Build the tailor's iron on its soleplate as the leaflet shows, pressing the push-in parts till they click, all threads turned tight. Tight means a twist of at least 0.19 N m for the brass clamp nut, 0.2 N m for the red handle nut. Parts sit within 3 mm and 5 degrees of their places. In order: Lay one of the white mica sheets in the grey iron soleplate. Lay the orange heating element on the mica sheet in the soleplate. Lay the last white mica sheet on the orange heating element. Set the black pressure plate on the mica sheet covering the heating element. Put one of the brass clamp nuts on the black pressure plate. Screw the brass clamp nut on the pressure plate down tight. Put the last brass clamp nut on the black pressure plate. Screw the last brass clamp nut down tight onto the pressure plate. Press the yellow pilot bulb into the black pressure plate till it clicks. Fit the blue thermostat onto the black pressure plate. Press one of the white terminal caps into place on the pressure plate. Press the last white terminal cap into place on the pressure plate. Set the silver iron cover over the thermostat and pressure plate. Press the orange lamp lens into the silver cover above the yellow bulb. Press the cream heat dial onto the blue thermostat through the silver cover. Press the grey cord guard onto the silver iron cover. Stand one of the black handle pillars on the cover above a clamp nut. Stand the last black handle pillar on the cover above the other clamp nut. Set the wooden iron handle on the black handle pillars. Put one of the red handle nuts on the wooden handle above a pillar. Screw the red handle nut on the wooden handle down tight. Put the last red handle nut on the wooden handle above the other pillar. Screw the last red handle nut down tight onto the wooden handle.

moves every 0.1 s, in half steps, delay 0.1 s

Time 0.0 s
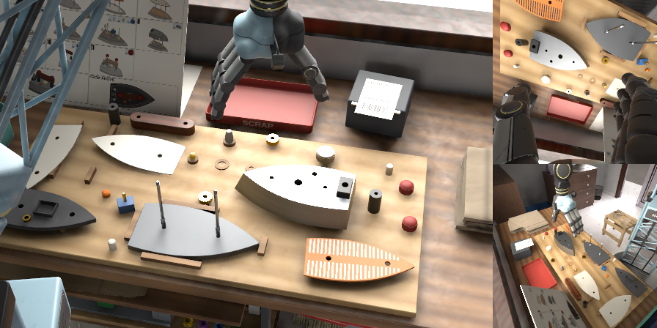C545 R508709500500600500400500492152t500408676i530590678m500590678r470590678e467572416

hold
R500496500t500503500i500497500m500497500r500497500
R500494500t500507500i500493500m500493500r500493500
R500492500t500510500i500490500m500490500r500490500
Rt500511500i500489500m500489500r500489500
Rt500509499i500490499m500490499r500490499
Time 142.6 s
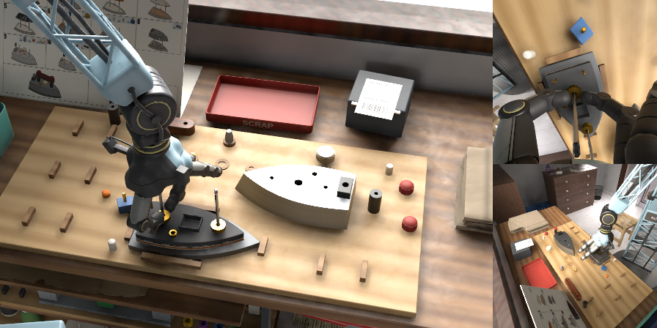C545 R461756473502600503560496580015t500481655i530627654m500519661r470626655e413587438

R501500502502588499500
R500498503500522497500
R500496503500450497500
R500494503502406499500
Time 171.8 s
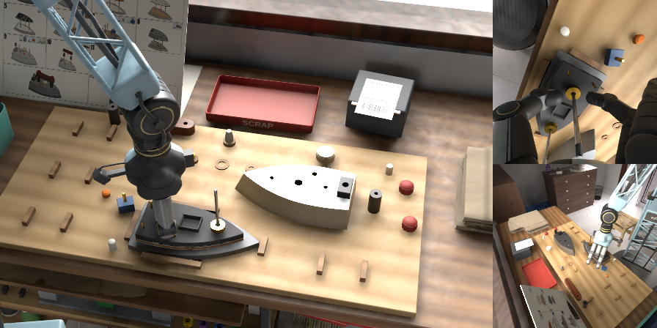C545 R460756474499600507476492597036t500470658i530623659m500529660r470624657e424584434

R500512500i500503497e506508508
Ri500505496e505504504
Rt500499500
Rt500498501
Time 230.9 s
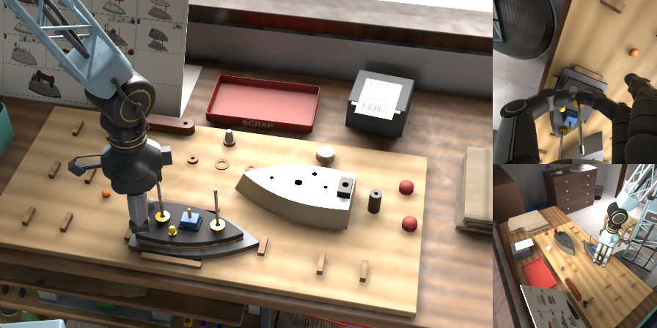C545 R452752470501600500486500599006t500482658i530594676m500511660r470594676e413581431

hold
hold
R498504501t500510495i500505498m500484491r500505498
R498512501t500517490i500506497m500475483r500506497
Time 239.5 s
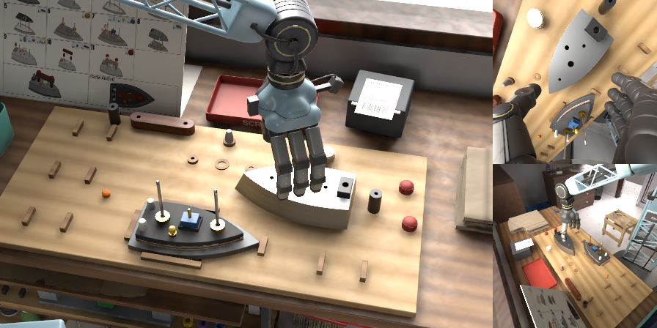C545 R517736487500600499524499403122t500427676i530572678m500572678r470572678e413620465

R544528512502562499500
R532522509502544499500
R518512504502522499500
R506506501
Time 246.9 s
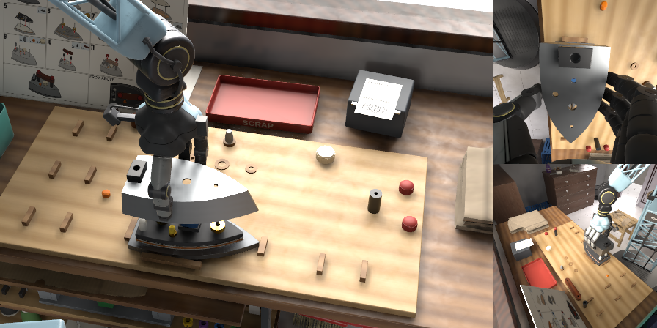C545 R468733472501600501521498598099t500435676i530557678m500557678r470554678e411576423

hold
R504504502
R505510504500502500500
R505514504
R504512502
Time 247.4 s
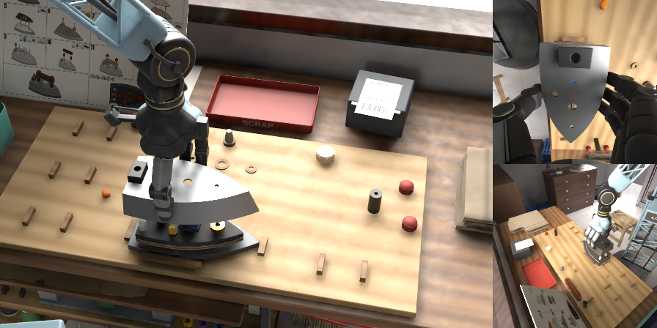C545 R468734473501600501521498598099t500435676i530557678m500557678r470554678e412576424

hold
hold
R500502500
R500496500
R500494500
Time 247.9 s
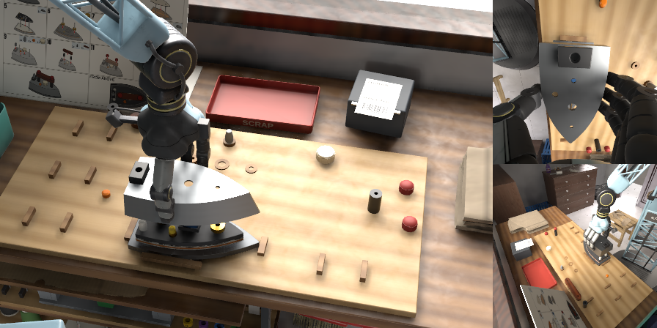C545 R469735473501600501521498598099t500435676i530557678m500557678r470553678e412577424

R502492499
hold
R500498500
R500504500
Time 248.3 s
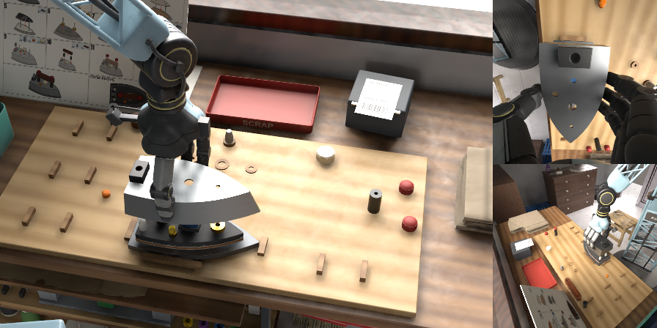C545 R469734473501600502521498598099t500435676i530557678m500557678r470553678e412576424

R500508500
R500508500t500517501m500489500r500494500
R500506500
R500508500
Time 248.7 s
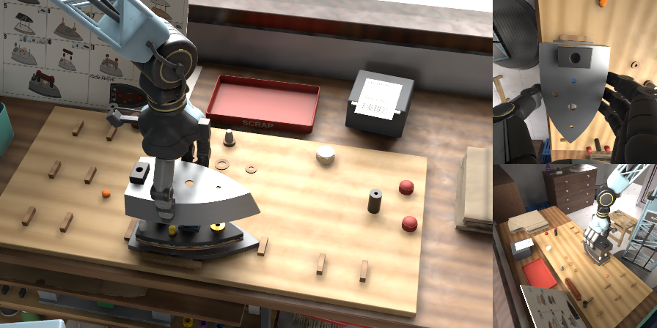C545 R469735473501600502521498598099t500435676i530557678m500557678r470553678e412577424

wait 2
R500502500
R500498500
R500494500
R499492498e492498499
R500494500t500519500e493500500
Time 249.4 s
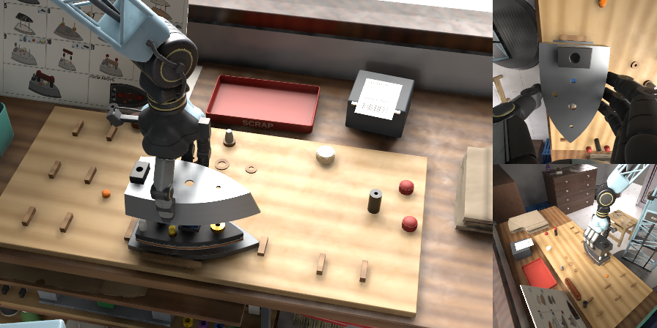C545 R469734473501600501521498598099t500434676i530557678m500556678r470553678e412577424

hold
R503504500
R502506499
R500508500
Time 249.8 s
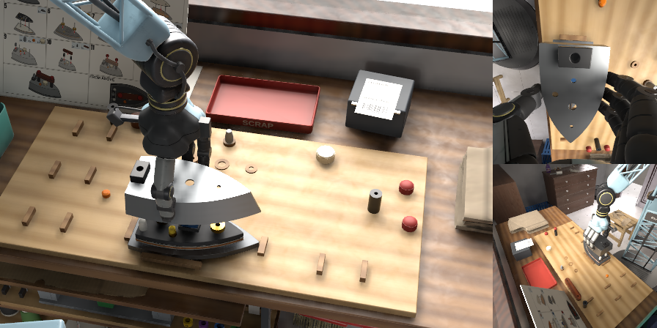C545 R469735473501600501521498598099t500435676i530557678m500557678r470553678e412577424

R500508500
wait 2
R500502500
R500498500
R500494500
R499492498
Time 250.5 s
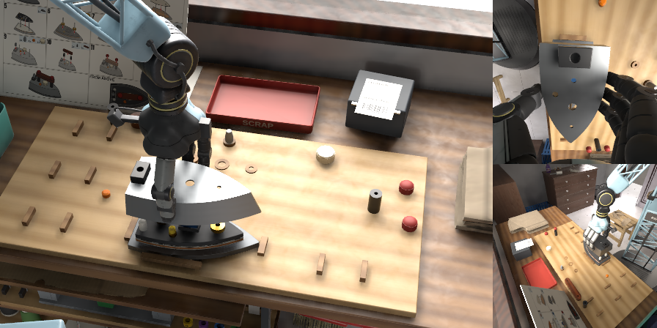C545 R469735473501600501521498598099t500435676i530557678m500557678r470553678e412577425

R498494501
Rm500488499r500493499
R500504503
R498506501
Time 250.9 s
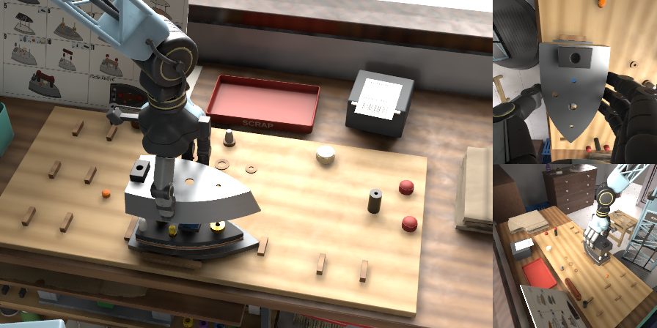C545 R469734473501600501521498598099t500435676i530557678m500557678r470553678e412577424

R500508500
R500508500
hold
hold
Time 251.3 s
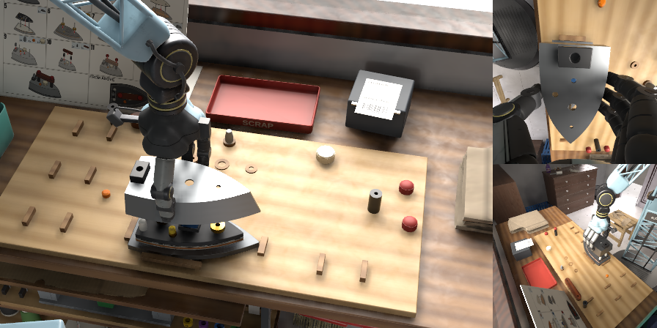C545 R469735474501600502521498598099t500435676i530557678m500556678r470553678e412577425

R499502498t500517501i500490500m500490500r500494500
R499498498
R499494498
R502492499
R500494497t500518500m500489500
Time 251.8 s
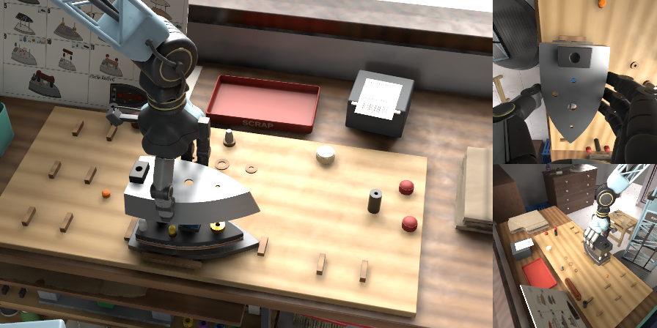C545 R469734473501600501521498598099t500435676i530557678m500557678r470553678e412577425

R499498496
R498504497
R499506498
R500508500
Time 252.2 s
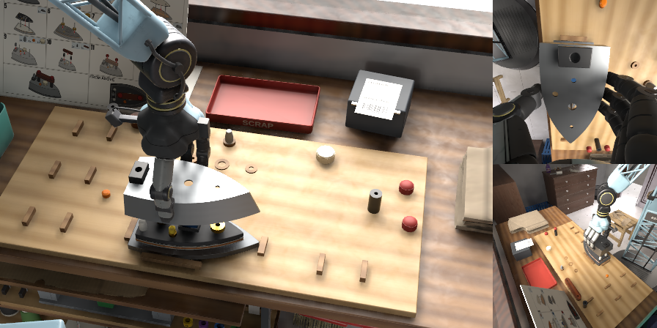C545 R469735473501600502521498598099t500435676i530557678m500557678r470553678e412576424

R500508500
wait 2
R500502500
R500498500
R500494500
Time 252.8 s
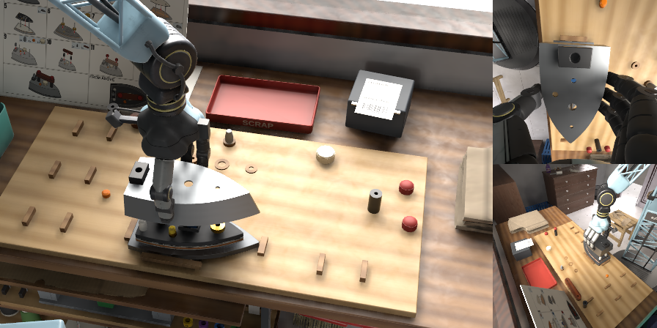C545 R469735473501600501521498598099t500435676i530557678m500557678r470553678e412577424

R502492499
hold
R500498500
R500504500
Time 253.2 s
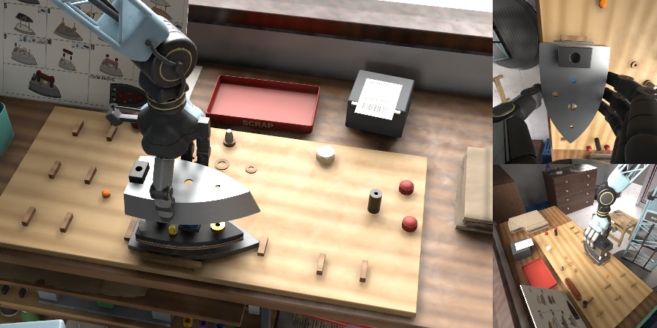C545 R469734473501600502521498598099t500435676i530557678m500557678r470554678e412576424

R500508500
R500508500
R500506500
R499508498
hold
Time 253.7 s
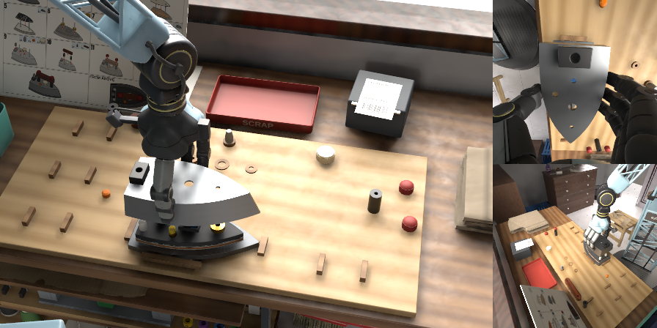C545 R469735473501600502521498598099t500435676i530557678m500557678r470554678e412577424

hold
R500502500
R500498500
R500494500
R500492500
R503494500
R506498501
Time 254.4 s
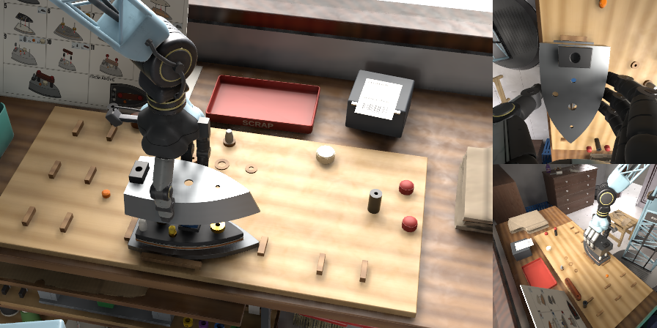C545 R469734473501600501521498598099t500435676i530557678m500557678r470554678e412576424

R506504501
R502506499
R499508498
R500506500
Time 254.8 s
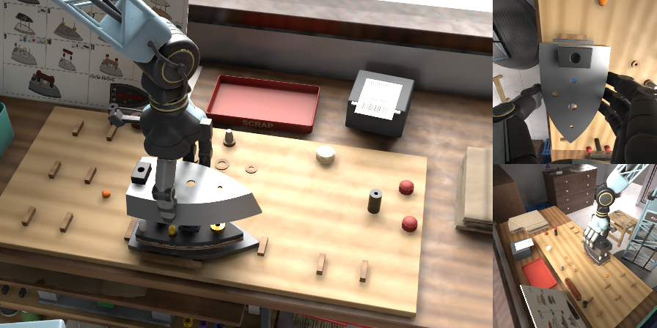C545 R470735473501600501521498598099t500435676i530557678m500557678r470554678e413577424

R500508500
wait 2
R500502500
R500498500
R500494500
R497492500
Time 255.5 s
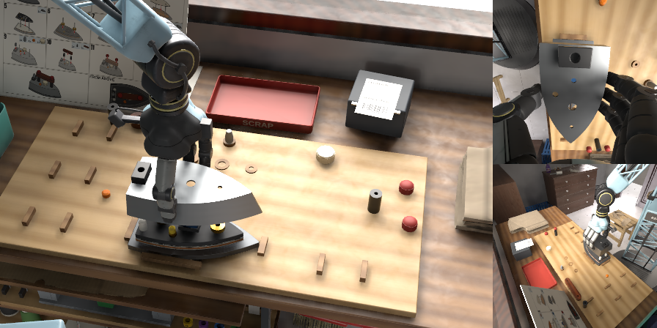C545 R470735473501600501521498598099t500435676i530557678m500557678r470554678e413577424

R493494500
R490498503
R492504503
R497506500
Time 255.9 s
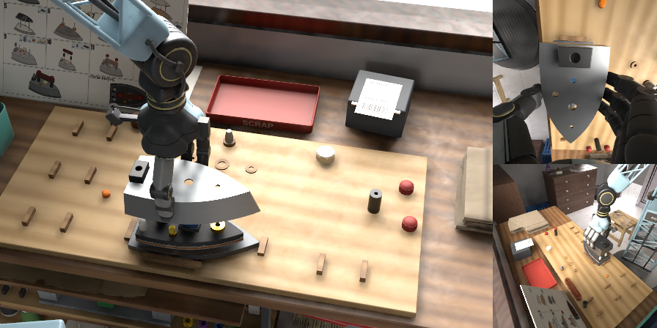C545 R468734473501600502521498598099t500435676i530557678m500557678r470554678e412576424

R502508499
R500506500
R500508500
hold
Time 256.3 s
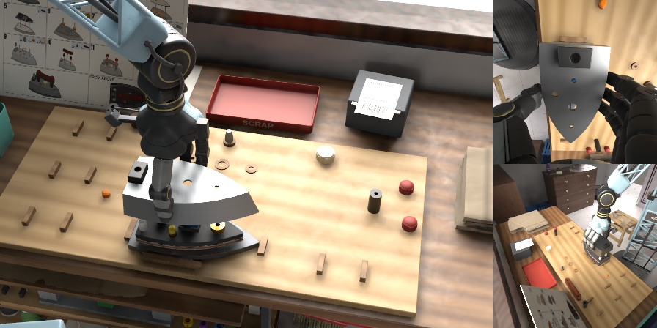C545 R468735473501600502521498598099t500435676i530557678m500557678r470554678e412577424

hold
R500502500
R500498500e491502502
R500494500
R500492500
R498494501
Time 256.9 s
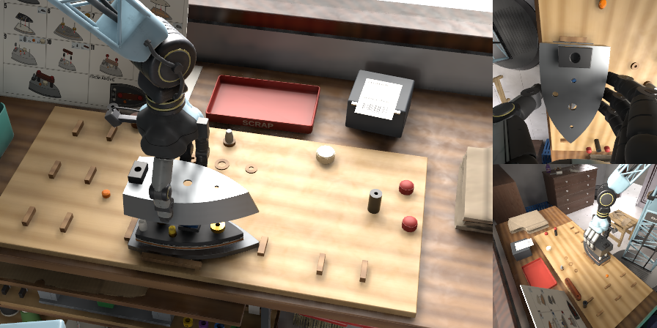C545 R468735473501600501521499598099t500435676i530557678m500557678r470554678e411577425

R498498501
R497504502
R497506500
R499508498
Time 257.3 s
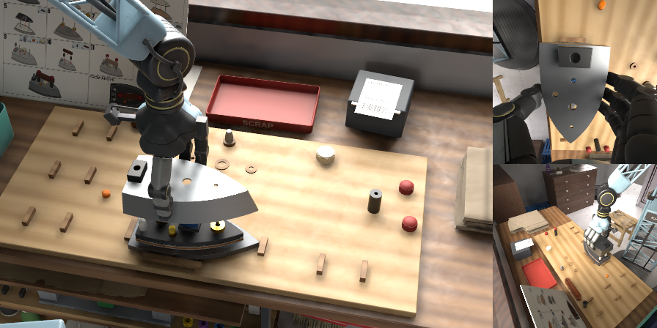C545 R468734474501600501521498598099t500435676i530557678m500557678r470554678e411577424

R500508500
hold
hold
R500502500
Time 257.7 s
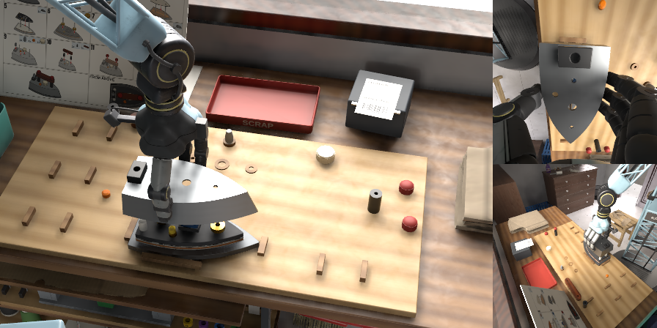C545 R468735473501600501521498598099t500435676i530557678m500557678r470554678e411577425

R500498500
R500492500
R500488500
hold
hold
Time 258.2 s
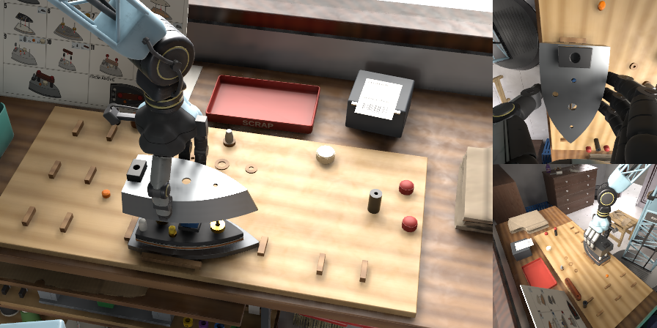C545 R468734473501600501521498598099t500435676i530557678m500557678r470554678e411577424

hold
R501504494500502500500
R501508492
R500512493
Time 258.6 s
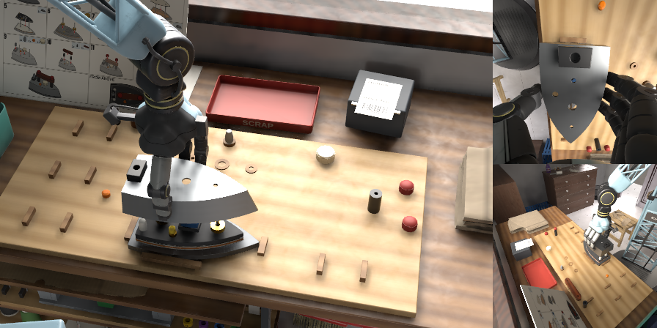C545 R468734473501600501522498598099t500435676i530557678m500557678r470554678e411576424

R499510498
R499506498
hold
hold
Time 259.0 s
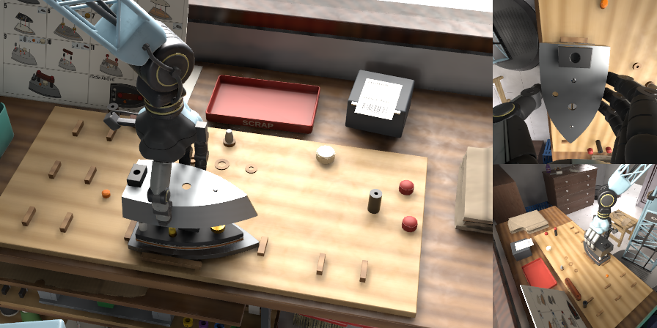C545 R468736472501600501522498598099t500435676i530557678m500557678r470554678e411577425

hold
R500516500
R500534500
R502560499
R500572500
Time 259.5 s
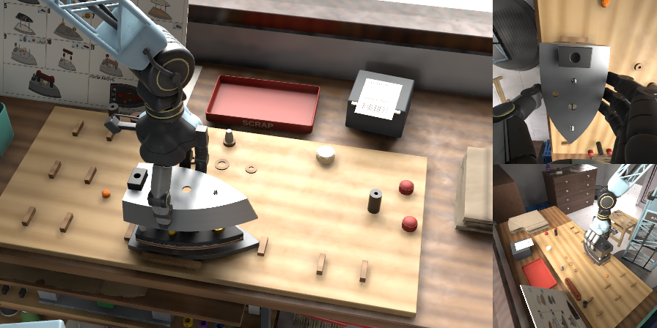C545 R468739472501600501522498597099t500435676i530557678m500557678r470554678e412579427

R502568499
R500550500500500500500
R499530498
R500516500
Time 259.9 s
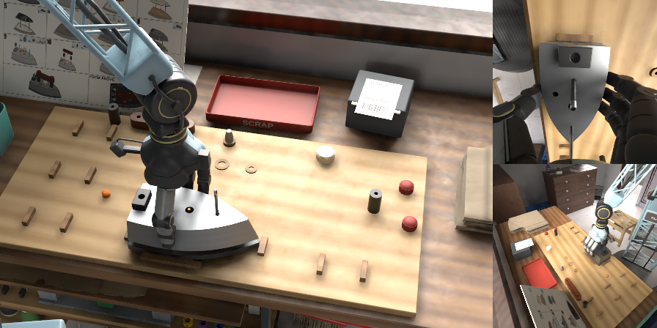C545 R468752472501600501522499598099t500435676i530557678m500557678r470554678e418585436

R500506500
hold
hold
hold
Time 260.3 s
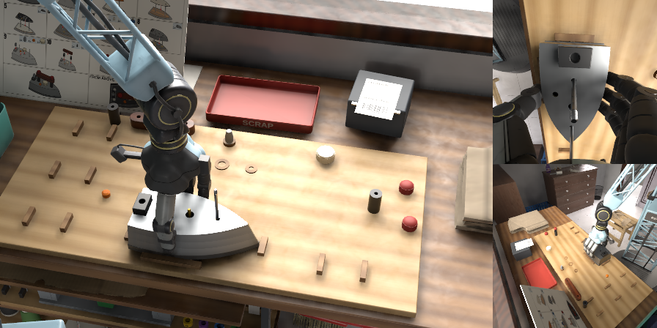C545 R468754472501600501522498598099t500435676i530557678m500557678r470554678e419586437

R500502500t500509501i500495500m500494500r500497500
Rt500499500i500499500m500499500r500499500
Ri500501500m500501500r500501500
hold
Rt500499500i500501500m500501500r500502500
Ri500502500m500502500r500502500
Rt500496500i500506500m500506500r500506500
Rt500494500i500509500m500509500r500512500
Rt500495500i500508500m500508500r500512500
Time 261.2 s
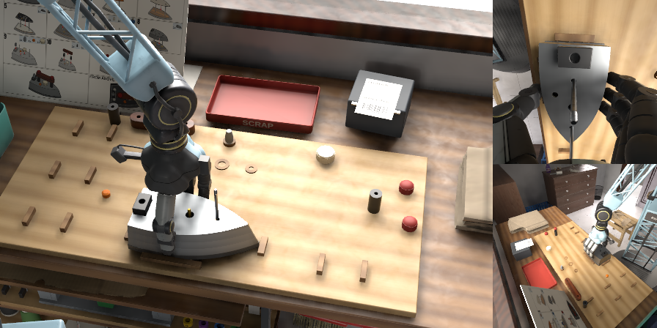C545 R468755472501600501522499598107t500431676i530562678m500561678r470558678e419586437

Rt500499500r500508500
hold
Rt500502500
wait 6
R500494500
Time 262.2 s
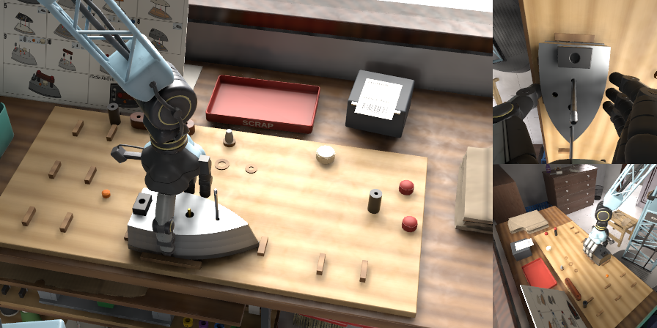C545 R468755473501600501522499598114t500430676i530568678m500567678r470568678e419586437

R500484500
R500468500e481486484
R499456498
R499446498
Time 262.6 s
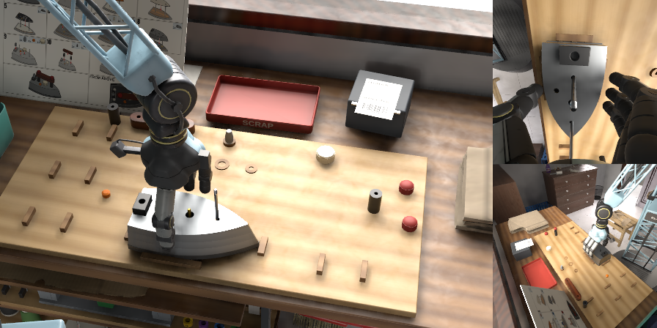C545 R468750473501600501522499598114t500430676i530568678m500567678r470568678e418585435

R500438500
R494434505
R481432514
R473440518
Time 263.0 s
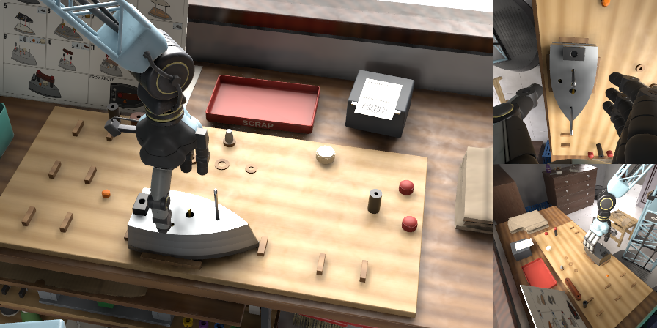C545 R467738473501600502522498597114t500430676i530568678m500567678r470568678e413579427

R473452518497500500500
R482470513
R490486507
hold
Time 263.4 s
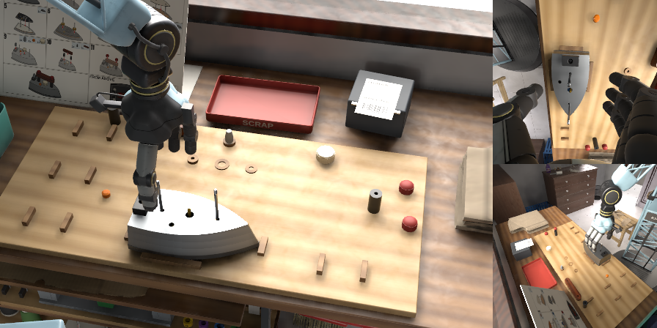C545 R462729476501600500522499597114t500430676i530568678m500568678r470568678e407575421

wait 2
Rt500499500i500503500m500502500r500504500
Rt500493502i500518498m500507501r500518498
Rt500487502i500538491m500515501r500538491
Rt500484501i500541487m500519500r500541487
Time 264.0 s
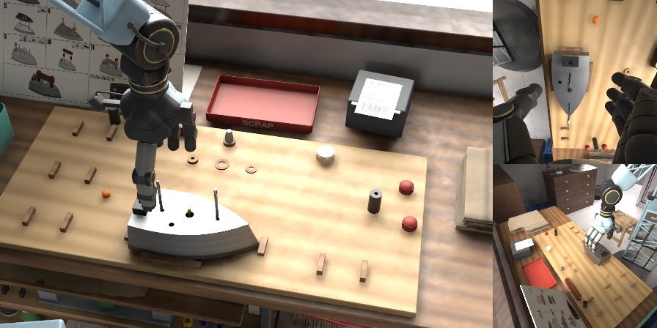C545 R462729476501600500522499598123t500426677i530578678m500572679r470578678e407575421

Rt500485499i500537483m500516499r500537483
Ri500523486r500522486
Rt500493499i500513490m500503500r500513490
hold
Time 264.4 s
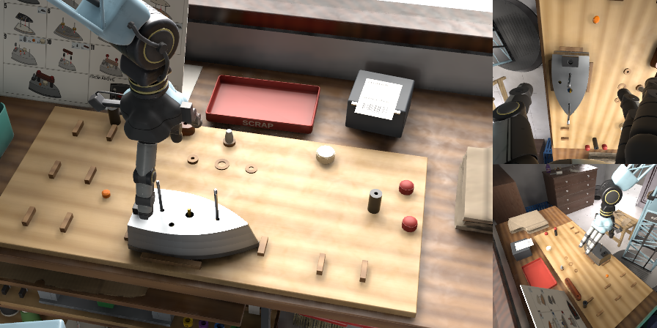C545 R462729476501600500522499598152t500410676i530622660m500591678r470620660e407575421

Ri500503497
R500498500t500504500i500504497m500496500
R498496501t500508500m500493500
R495494504t500511500m500490500
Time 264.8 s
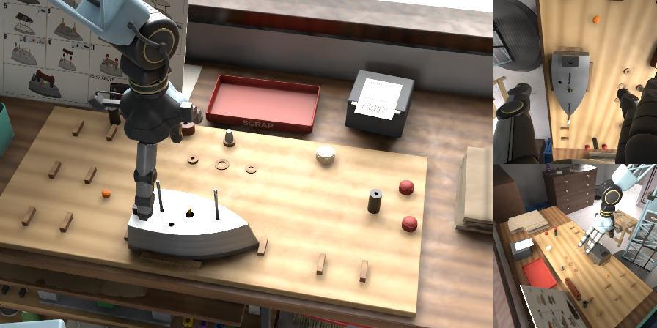C545 R462729476501600500522499598152t500410677i530623659m500588678r470624657e407575421

R492494506t500510499m500490499
R487498510t500509499m500489499
R483502510t500507499m500489499
R478506514t500507500m500489500e483506508
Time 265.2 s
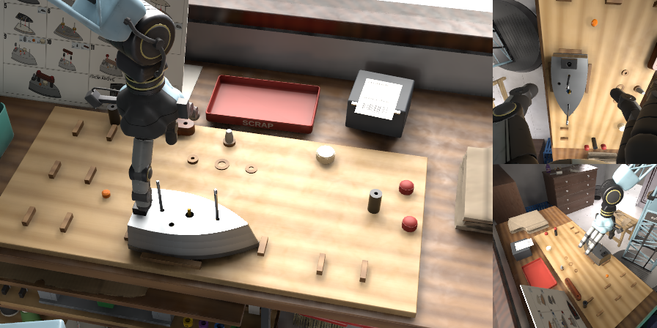C545 R460728477501600500522499597130t500422676i530625657m500575678r470624657e406574420

R475508516t500506500m500490500e481508512
R473512518t500507500m500489501
R470516520t500507499m500489500
R468518521t500508499m500488500
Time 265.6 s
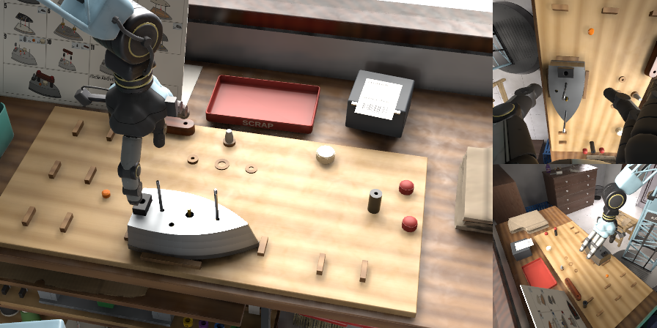C545 R455730481501600500522500598110t500429676i530625657m500562678r470624657e402576422

R464522525t500508500m500488500
R464524525t500509500m500488498
R462528526498500501500t500509500m500488493
R461528525t500509500m500488488
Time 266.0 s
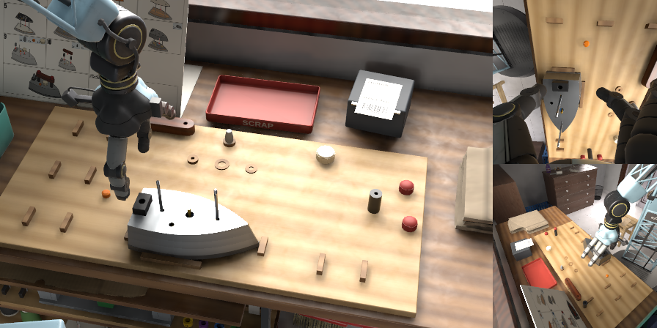C545 R448735485501600500522500597087t500438676i530625657m500548677r470624657e399579426

R462530523t500509500m500489484
R465532524t500509500m500490488
R465532524t500510497m500490494
R467534523t500511492m500490499
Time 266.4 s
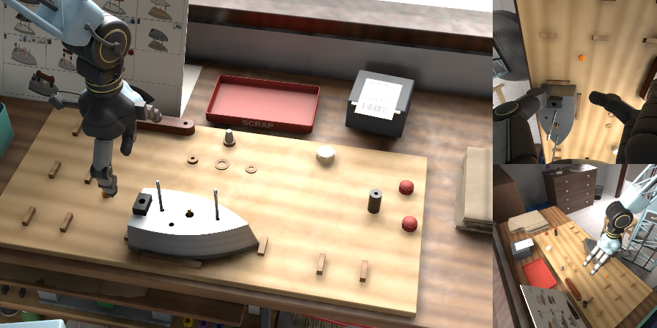C545 R441741490501600499522501597062t500447676i530625657m500533661r470624657e396583431

R468532521t500512487m500495500
R473532518500498500500t500511485m500495500
R476532515t500510489
R481530512t500509494e487522522
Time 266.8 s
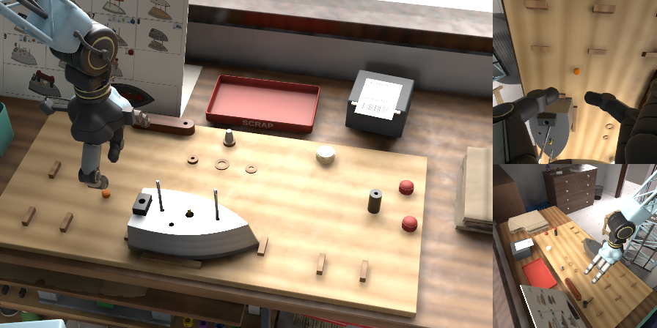C545 R435748494501600499521501598039t500463662i530625657m500525660r470624657e393587436

R484528509t500507498
R488524507t500506500
R494522505t500505501
R498516504t500504500i500499501m500498499r500499501
